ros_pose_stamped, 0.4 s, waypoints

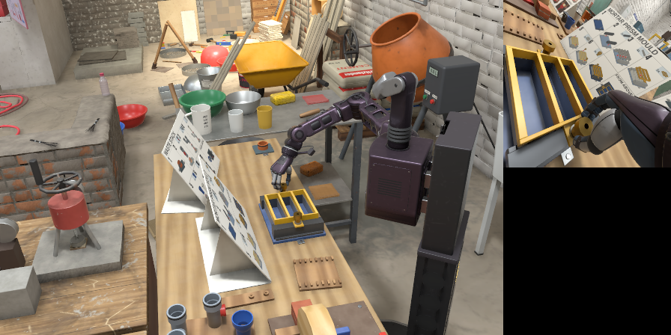R 484 -134 91, -1 0 -100, 32 95 0, 30, tips 12 18 104, 20 61 105, 5 61 105, -8 34 55, -18 33 48. Base. Camera -195 1274 1031, 44 -76 -48, -88 -47 -6
pose: {position: {x: 0.4842, y: -0.1341, z: 0.0906}, orientation: {x: -0.160, y: -0.987, z: -0.001, w: 0.004}}
gripper: {position: 0.0302}
thumb: {thumb_x: 0.0122, thumb_y: 0.0178, thumb_z: 0.1044}
index: {index_x: 0.0198, index_y: 0.0608, index_z: 0.1052}
middle: {middle_x: 0.0052, middle_y: 0.0606, middle_z: 0.1049}
ring: {ring_x: -0.0081, ring_y: 0.0338, ring_z: 0.0553}
little: {little_x: -0.0180, little_y: 0.0329, little_z: 0.0481}
base: {forward: 0.0000, left: 0.0000, turn_left: 0.000}

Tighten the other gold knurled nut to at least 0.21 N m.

pose: {position: {x: 0.4844, y: -0.1343, z: 0.0907}, orientation: {x: -0.160, y: -0.987, z: -0.001, w: 0.003}}
gripper: {position: 0.0096}
thumb: {thumb_x: 0.0135, thumb_y: 0.0323, thumb_z: 0.1016}
index: {index_x: 0.0190, index_y: 0.0525, index_z: 0.1044}
middle: {middle_x: 0.0052, middle_y: 0.0530, middle_z: 0.1032}
ring: {ring_x: -0.0082, ring_y: 0.0339, ring_z: 0.0553}
little: {little_x: -0.0177, little_y: 0.0329, little_z: 0.0486}
base: {forward: 0.0002, left: 0.0001, turn_left: 0.000}
